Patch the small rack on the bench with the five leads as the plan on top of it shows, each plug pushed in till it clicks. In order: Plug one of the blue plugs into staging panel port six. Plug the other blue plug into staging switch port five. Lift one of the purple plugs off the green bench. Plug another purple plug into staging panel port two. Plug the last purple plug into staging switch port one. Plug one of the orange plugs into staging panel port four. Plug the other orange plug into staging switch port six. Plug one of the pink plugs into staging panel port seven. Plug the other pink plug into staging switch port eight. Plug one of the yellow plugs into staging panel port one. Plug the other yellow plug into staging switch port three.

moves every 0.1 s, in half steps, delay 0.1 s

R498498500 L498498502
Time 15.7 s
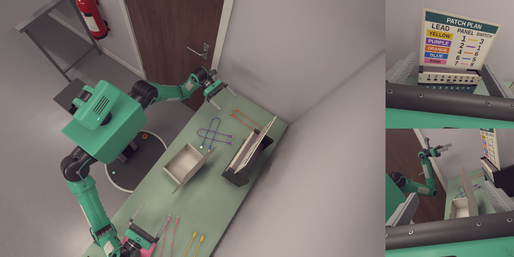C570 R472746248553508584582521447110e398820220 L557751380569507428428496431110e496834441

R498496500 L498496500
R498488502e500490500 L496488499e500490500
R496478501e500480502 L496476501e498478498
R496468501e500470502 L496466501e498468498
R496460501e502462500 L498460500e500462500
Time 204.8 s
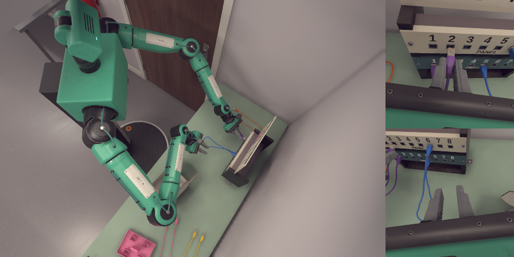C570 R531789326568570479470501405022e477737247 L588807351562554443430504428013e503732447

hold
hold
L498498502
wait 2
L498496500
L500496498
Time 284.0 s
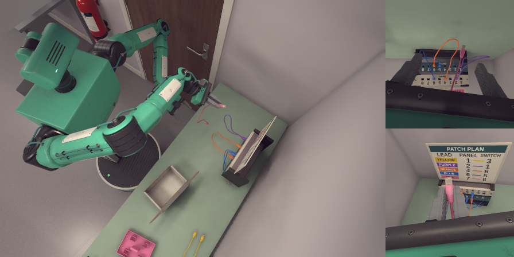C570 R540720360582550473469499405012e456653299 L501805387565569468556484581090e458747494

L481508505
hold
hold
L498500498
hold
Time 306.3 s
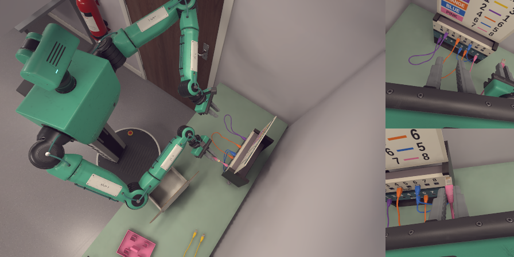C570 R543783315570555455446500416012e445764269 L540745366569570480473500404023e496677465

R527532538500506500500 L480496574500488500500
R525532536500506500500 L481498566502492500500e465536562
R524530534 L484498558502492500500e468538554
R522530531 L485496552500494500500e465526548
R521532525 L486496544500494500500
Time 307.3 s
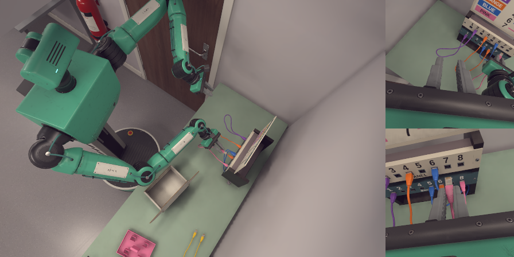C570 R556802329568555452443499418012e450764291 L535745390570570487482500402023e481687487

R507524491
R510518489
R512510488
R514502488
R512500489 L496498499
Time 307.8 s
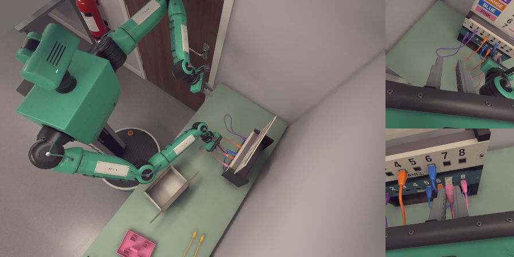C570 R560807326568555452443499418012e451764293 L535745390570570488483500401023e482686487

hold
hold
hold
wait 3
R496496497 L497496495
hold
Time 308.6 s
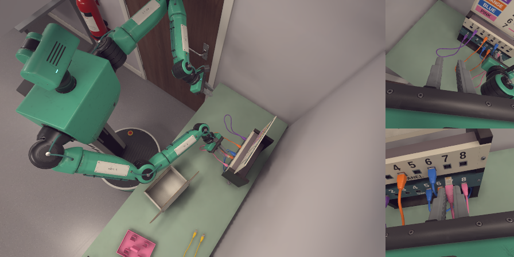C570 R560808326568555452443499418012e451764293 L535745390570570488483500401023e482686486

hold
R496498497
hold
R498498498
R503496494498492500500
R508496489496484499500
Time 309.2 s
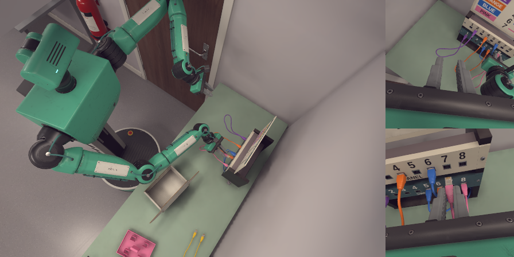C570 R561807325569555453445499417012e451764292 L535744390570570488483499401023e482686486

R510496485496480499500
R510496487498482498500 L496498497
R512496488498488498500
R514496490
R507496493
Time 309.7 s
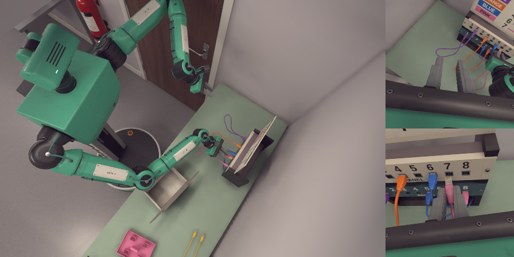C570 R564807322575553461456497410012e451763286 L535744390570570488483500401023e482686486

hold
hold
hold
hold
hold
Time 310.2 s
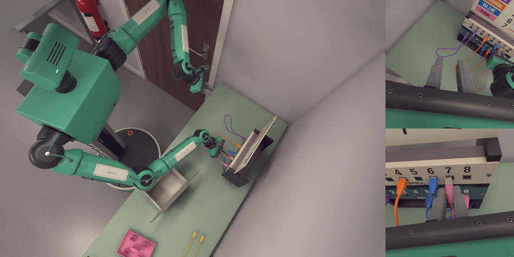C570 R565807322575553461456497410012e451763286 L535744390570570488483500401023e482686486

hold
hold
R500498498
R501498496
R499500496
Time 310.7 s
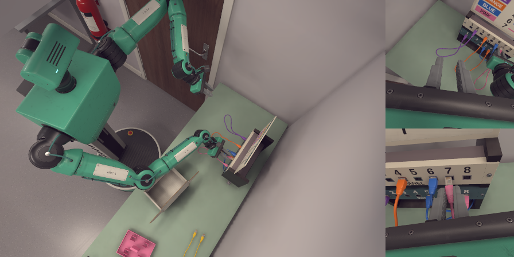C570 R565807321575553461456497410012e451763286 L535744390570570488483500401023e482686486

R495502493
R495504493
R495504493
R495502493500502502500
hold
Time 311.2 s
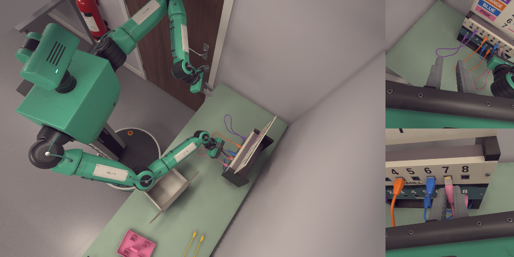C570 R565808321575553461456497410012e450763285 L535745390570570488483500401023e482686486

R501496496504504503500
R503494496505506505500
R503492496509510511500
R505490497512514514500
R508488499514514516500
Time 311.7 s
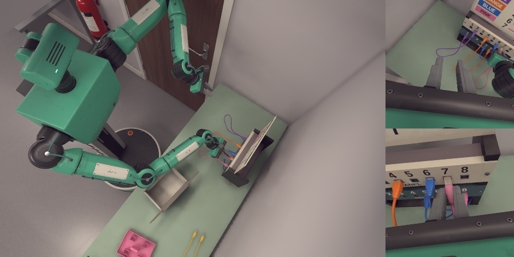C570 R566807321566564460448499414012e453761289 L535744390570570488483500401023e482686486

R508488499514514518500
R506492499509510511500
hold
hold
hold
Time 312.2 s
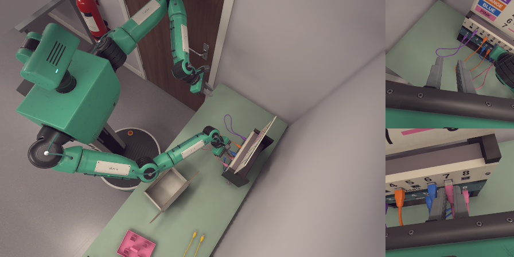C570 R567807321558570459443500418012e455757294 L535744390570570488483500401023e482686486

hold
hold
hold
hold
hold
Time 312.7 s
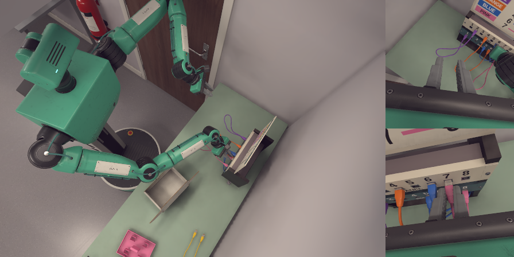C570 R567807321558570459443500418012e456757294 L535744390570570488483500401023e482686486

hold
R505496495
R512496489
R514496488
R516496486500498498500
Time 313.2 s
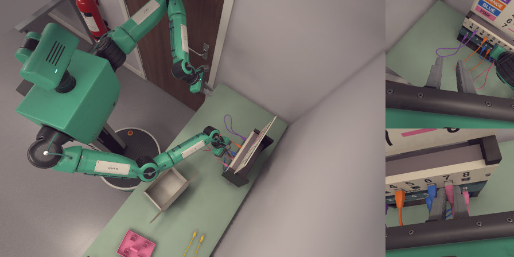C570 R567806320558571460443500418012e456756294 L535744390570570488483499401023e482686486

R520496485
R518498484
R516498486
hold
R507498491
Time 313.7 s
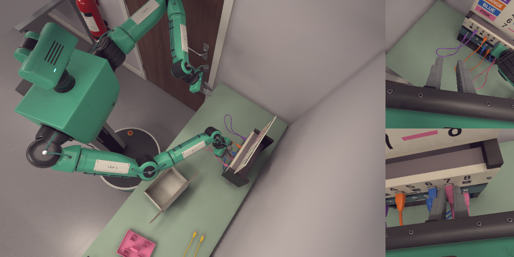C570 R568806320557572460443500417012e457755295 L535744390570570488483499401023e482686486

R501498496
R498500498
R496500497
hold
hold
